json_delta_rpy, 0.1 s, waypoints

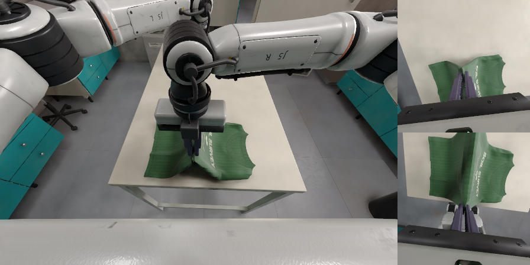R 330 14 992, -1 0 -100, -4 -100 0, 8. L 558 6 991, 0 0 -100, -4 -100 0, 8. Base. Head 0 55. Camera 142 0 1345, 57 0 -82, 0 -100 0

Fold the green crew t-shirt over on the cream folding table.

{"right": {"position": {"x": -0.3, "y": 4.5, "z": 30.6}, "rotation": {"roll": 0.4, "pitch": -0.4, "yaw": 0.4}}, "left": {"position": {"x": 0.1, "y": 4.7, "z": 31.2}, "rotation": {"roll": -0.1, "pitch": -0.2, "yaw": 0.5}, "grip": 0.05}, "base": {"forward": 0.1, "left": 0.0, "turn_left": 0.0}, "head": {"pan": -0.1, "tilt": -0.6}}
